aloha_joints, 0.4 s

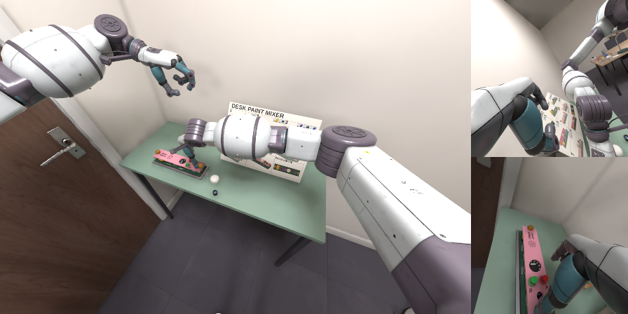R joints 96 5 -95 87 -135 55 -129, 674 315 75, 2 3 -100, 73 69 3, 72, tips 22 -5 153, 22 120 156, 9 54 93. L joints 103 61 -71 86 141 -74 -69, 711 279 384, 1 -42 -91, -1 91 -42, 20, tips 24 -30 133, 25 -87 135, 9 -54 92. Torso joints 484. Base. Head 9 48. Camera 191 13 647, 66 11 -74, 16 -99 0
[1.794, 1.073, -1.232, 1.502, 2.463, -1.297, -1.203, 0.17, 0.024, -0.030, 0.133, 0.025, -0.087, 0.135, 0.009, -0.054, 0.092, 1.680, 0.086, -1.652, 1.519, -2.356, 0.967, -2.246, 0.61, 0.022, -0.005, 0.153, 0.022, 0.120, 0.156, 0.009, 0.054, 0.093, 0.484, 0.000, 0.000, 0.000, 0.158, 0.832]

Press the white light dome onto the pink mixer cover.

[1.794, 1.072, -1.232, 1.501, 2.463, -1.297, -1.203, 0.17, 0.024, -0.029, 0.133, 0.026, -0.087, 0.136, 0.009, -0.054, 0.093, 1.694, 0.239, -1.632, 1.813, -2.449, 1.200, -1.968, 0.43, 0.022, 0.013, 0.153, 0.022, 0.111, 0.155, 0.009, 0.054, 0.092, 0.485, 0.000, 0.000, 0.000, 0.156, 0.833]
